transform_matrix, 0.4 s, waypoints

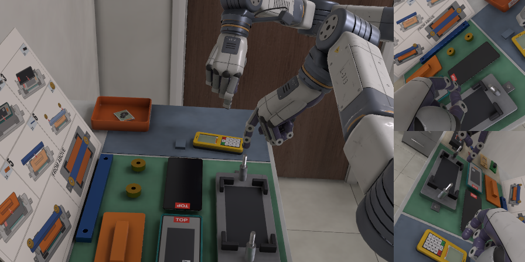R 521 -167 951, 1 0 -100, 22 98 0, 36, tips 15 12 112, 15 82 113, 6 43 73, -10 40 62, -21 39 57. L 442 58 995, -19 0 -98, -98 0 19, 0, tips 33 -78 95, 29 -110 121, 5 -40 64, -10 -38 59, -22 -38 54. Camera 606 786 1497, -1 -83 -55, -100 -2 5
right matrix: -0.975 0.221 0.005 0.521 0.221 0.975 -0.002 -0.167 -0.006 -0.001 -1.000 0.951; gripper: 0.036; thumb: 0.015 0.012 0.112; index: 0.015 0.082 0.113; middle: 0.006 0.043 0.073; ring: -0.010 0.040 0.062; little: -0.021 0.039 0.057
left matrix: 0.003 -0.981 -0.194 0.442 -1.000 -0.002 -0.005 0.058 0.004 0.194 -0.981 0.995; gripper: 0.000; thumb: 0.033 -0.078 0.095; index: 0.029 -0.110 0.121; middle: 0.005 -0.040 0.064; ring: -0.010 -0.038 0.059; little: -0.022 -0.038 0.054

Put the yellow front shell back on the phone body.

right matrix: -0.976 0.219 -0.001 0.512 0.219 0.976 -0.002 -0.182 0.000 -0.003 -1.000 0.968; gripper: 0.037; thumb: 0.015 0.011 0.112; index: 0.016 0.082 0.114; middle: 0.006 0.044 0.074; ring: -0.010 0.040 0.066; little: -0.021 0.040 0.058
left matrix: 0.003 -0.981 -0.194 0.442 -1.000 -0.002 -0.004 0.058 0.003 0.194 -0.981 0.995
